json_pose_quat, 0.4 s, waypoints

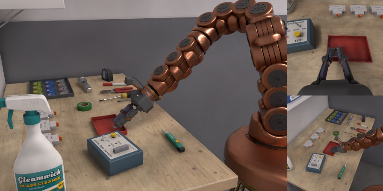R 548 203 43, 54 57 -62, 74 -67 4, 16. Camera 118 972 472, 38 -86 -35, -91 -41 1
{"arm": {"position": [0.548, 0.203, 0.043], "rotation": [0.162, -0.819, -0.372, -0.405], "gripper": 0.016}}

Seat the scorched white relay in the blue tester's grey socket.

{"arm": {"position": [0.531, 0.205, 0.061], "rotation": [0.112, -0.588, -0.692, -0.404], "gripper": 0.010}}
